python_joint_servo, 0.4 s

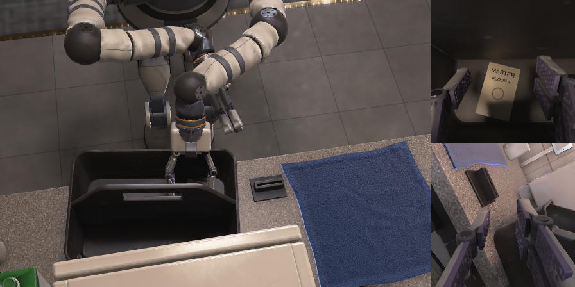R joints 133 9 76 122 31 87 50, 471 68 86, 93 25 -26, 35 -42 84, 30. L joints 129 -4 88 52 80 75 50, 609 -55 82, 60 -8 -80, -14 -99 0, 72. Torso joints 398. Camera 1118 -141 1286, -45 12 -89, 18 98 4
right.servo_j([2.323, 0.165, 1.330, 2.130, 0.542, 1.511, 0.867])
right.gripper.move(0.030)
left.servo_j([2.246, -0.067, 1.532, 0.915, 1.392, 1.307, 0.881])
left.gripper.move(0.072)
torso.move(0.398)

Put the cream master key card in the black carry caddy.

left.servo_j([2.351, -0.083, 1.580, 0.853, 1.430, 1.363, 0.827])
